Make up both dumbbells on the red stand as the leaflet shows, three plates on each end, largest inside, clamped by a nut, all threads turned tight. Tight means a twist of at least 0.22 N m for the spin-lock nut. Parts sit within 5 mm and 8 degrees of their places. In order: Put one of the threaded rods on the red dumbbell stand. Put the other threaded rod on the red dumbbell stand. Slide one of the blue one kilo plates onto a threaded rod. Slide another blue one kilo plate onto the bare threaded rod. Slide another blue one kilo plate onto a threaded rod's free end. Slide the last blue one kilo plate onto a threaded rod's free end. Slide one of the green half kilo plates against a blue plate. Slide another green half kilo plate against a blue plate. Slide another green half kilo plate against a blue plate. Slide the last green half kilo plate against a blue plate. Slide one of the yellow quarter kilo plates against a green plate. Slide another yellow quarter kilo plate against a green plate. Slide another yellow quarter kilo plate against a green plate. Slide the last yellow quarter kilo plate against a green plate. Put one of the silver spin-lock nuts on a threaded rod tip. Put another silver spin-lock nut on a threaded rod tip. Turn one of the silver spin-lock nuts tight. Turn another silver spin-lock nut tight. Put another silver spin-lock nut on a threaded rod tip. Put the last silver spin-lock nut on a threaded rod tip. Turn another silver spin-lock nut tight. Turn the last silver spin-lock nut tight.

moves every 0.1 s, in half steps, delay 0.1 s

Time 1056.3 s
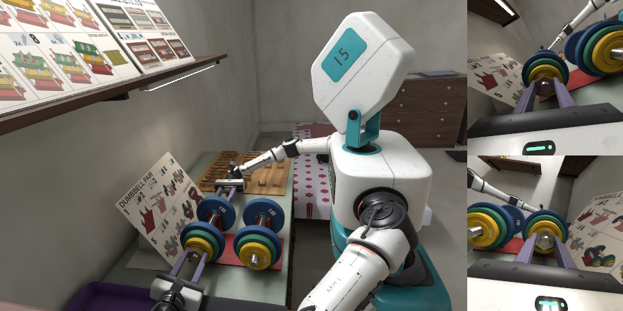C523 R468648472477499403404513523044e554622542 L453648411520508598590538479045e509623322

R502500500488498447500 L500500498510508555500
R502500504499498488500 L499500494499506512500
R502500504510498537500 L499500494490502463500
R500500502519498576500e500510496 L500500498481498424500
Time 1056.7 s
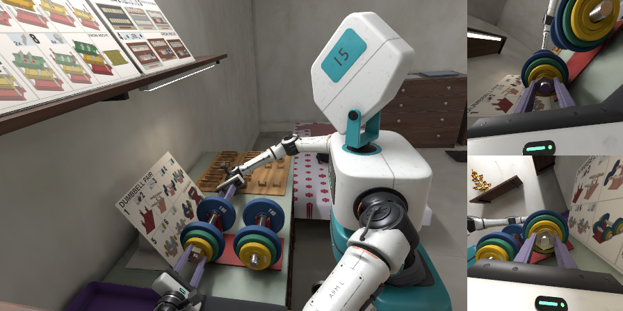C523 R468648472476499403418554520046e553620543 L453648411518507598565574482045e510626322

R500502500525500596500 L502500500477494404500
R500500500526500604500 L500498500477492398500e490478501
R500500500523500600500 L500500500479492400500
R500500500522500588478 L500500500482492409478
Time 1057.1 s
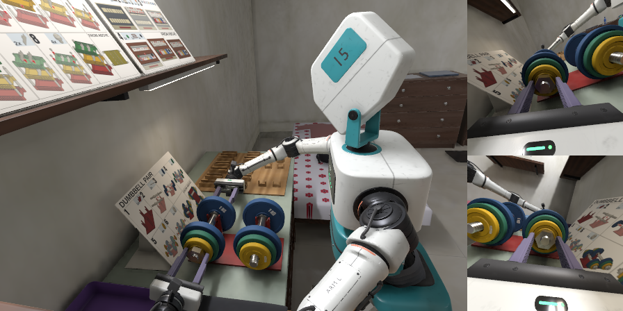C523 R468648473477500403404486523057e555623542 L453648410521509597597513478057e508622322

R500500498514500553500 L502502502488494445500
R500500498503500512500 L500500502497498488500
R500500498490500463500e494488501 L500500502508504537500
R500500498481500424500 L500500502517508577500
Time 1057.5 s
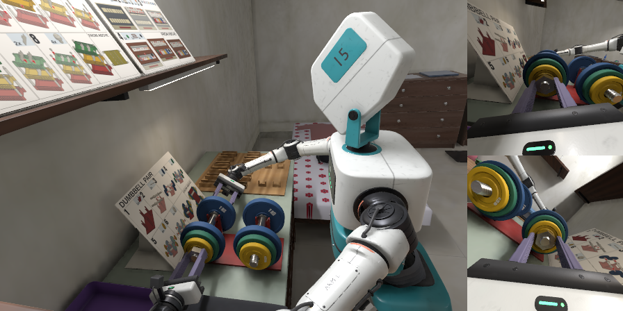C523 R468648473477500403418446519057e555625542 L453648411521509597594469483046e507621322

R500500498477498404500 L500500502521510598500
R500500498477498398500 L500500502522510604500e504512500
R500500498477498400500e490476501 L500500502521510600500
R502500500480498410513 L500498502518510589512
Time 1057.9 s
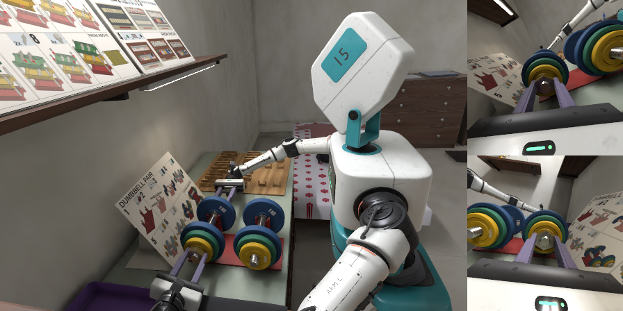C523 R468648472476499403404513523044e554622542 L453648411520509598590538478045e509624322

R502500502488498445500 L502498498510510555500
R502500504497496488500 L502498496500508514500
R503500506510498537500 L502498496490502465500
R502500504519498576500 L502498496481498424500
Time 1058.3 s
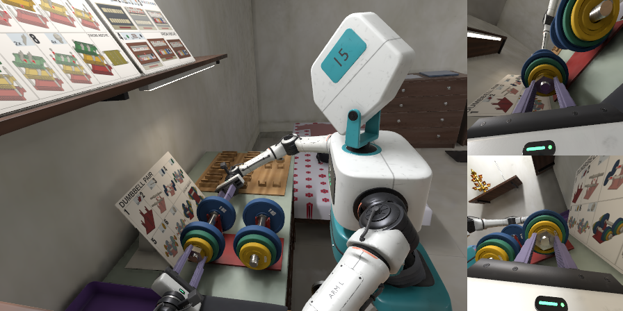C523 R468648472476500403418553520053e553619543 L453648411519508598566573482045e510626322

R500500500523498598500e502516496 L502500498477496402500e489478505
R498502500526500604500 L500500500476494396500
R500500500525500600500 L500502500477492400500
R502500500522500588478 L500500502480492412478
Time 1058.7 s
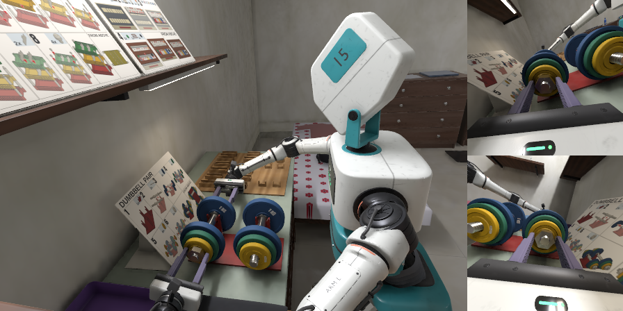C523 R468648473477500403404486523057e554623542 L453648410521509597597512478057e508622322

R500500498512500553500 L500500502488494447500
R500500496501500512500 L500500502499498488500
R500500496492500463500e492486501 L502500502508504537500
R500500498481500424500 L502500502517508577500
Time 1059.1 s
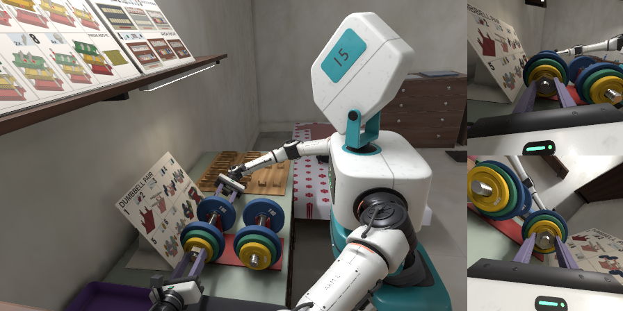C523 R468648473477500403417447520045e555626542 L453648411520509597594471483045e507621322

R500500498477498404500 L502500502521510596500e502510502
R500500498476498396500 L502500502521510602500
R500500498477498400500 L500502502521510600500
R500500498480498412500e490480499 L500502500518510591500
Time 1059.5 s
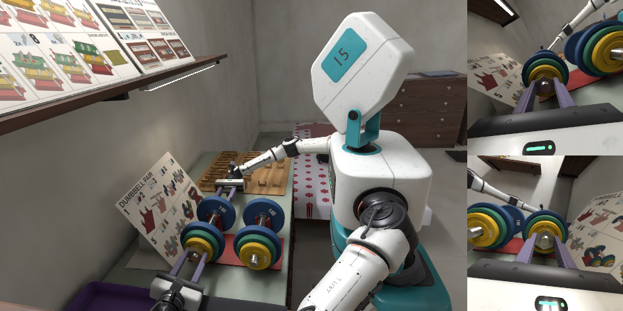C523 R468648473476499403404514523044e554622542 L453648411520509598590538478045e509623322

R500500498488498445500 L500500500510508555500
L500500500500508520500
hold
hold
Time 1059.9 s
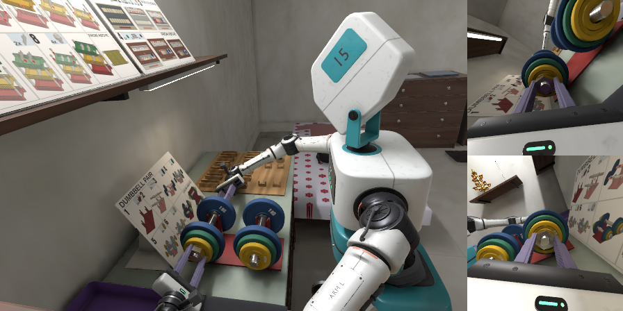C523 R468648472476500403418555520044e553619542 L453648411519507598565574483045e510626322

R500500500500498500513 L500500496494504501512
R502500504503498506500 L499500494493504495500
R502500504510498539500 L499500494488502461500
R500500502519500576500 L499500494479498424500e488478503
